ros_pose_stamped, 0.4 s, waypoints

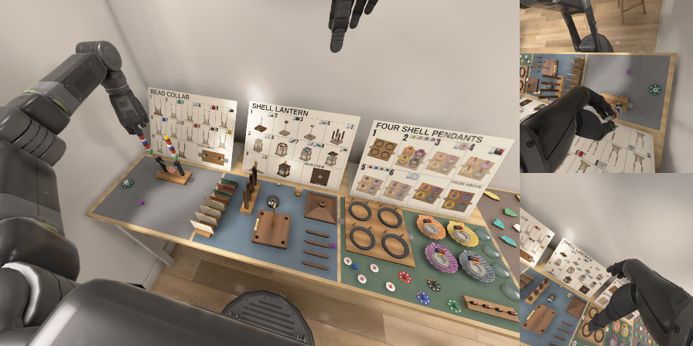R 437 0 578, 0 0 -100, 100 0 0, 96, tips 15 -12 123, 21 106 124, 4 106 125, -13 107 122, -28 104 102. L 492 580 255, 36 34 -87, 63 60 50, 8, tips 15 -35 124, 24 -58 126, 6 -58 125, -10 -43 56, -22 -42 51. Base. Head 15 49. Camera 72 23 657, 63 17 -76, 25 -97 0
right_pose: {position: {x: 0.4374, y: -0.0001, z: 0.5785}, orientation: {x: -0.707, y: -0.707, z: 0.002, w: 0.000}}
right_gripper: {position: 0.0960}
right_thumb: {thumb_x: 0.0150, thumb_y: -0.0121, thumb_z: 0.1231}
right_index: {index_x: 0.0211, index_y: 0.1057, index_z: 0.1242}
right_middle: {middle_x: 0.0040, middle_y: 0.1063, middle_z: 0.1253}
right_ring: {ring_x: -0.0125, ring_y: 0.1067, ring_z: 0.1216}
right_little: {little_x: -0.0281, little_y: 0.1044, little_z: 0.1022}
left_pose: {position: {x: 0.4920, y: 0.5801, z: 0.2548}, orientation: {x: 0.379, y: 0.889, z: 0.236, w: 0.102}}
left_gripper: {position: 0.0077}
left_thumb: {thumb_x: 0.0152, thumb_y: -0.0352, thumb_z: 0.1243}
left_index: {index_x: 0.0240, index_y: -0.0578, index_z: 0.1255}
left_middle: {middle_x: 0.0060, middle_y: -0.0580, middle_z: 0.1248}
left_ring: {ring_x: -0.0103, ring_y: -0.0428, ring_z: 0.0558}
left_little: {little_x: -0.0220, little_y: -0.0416, little_z: 0.0510}
base: {forward: 0.0000, left: 0.0000, turn_left: 0.000}
head: {pan: 0.258, tilt: 0.856}

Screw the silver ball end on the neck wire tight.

right_pose: {position: {x: 0.4375, y: -0.0004, z: 0.5786}, orientation: {x: -0.707, y: -0.707, z: 0.002, w: 0.000}}
right_thumb: {thumb_x: 0.0149, thumb_y: -0.0120, thumb_z: 0.1231}
left_pose: {position: {x: 0.4929, y: 0.5792, z: 0.2542}, orientation: {x: 0.361, y: 0.897, z: 0.237, w: 0.096}}
left_gripper: {position: 0.0112}
left_thumb: {thumb_x: 0.0156, thumb_y: -0.0334, thumb_z: 0.1242}
left_index: {index_x: 0.0244, index_y: -0.0602, index_z: 0.1255}
left_middle: {middle_x: 0.0060, middle_y: -0.0607, middle_z: 0.1248}
left_ring: {ring_x: -0.0106, ring_y: -0.0426, ring_z: 0.0556}
left_little: {little_x: -0.0214, little_y: -0.0411, little_z: 0.0514}
base: {forward: 0.0000, left: -0.0002, turn_left: 0.000}
head: {pan: 0.257, tilt: 0.855}
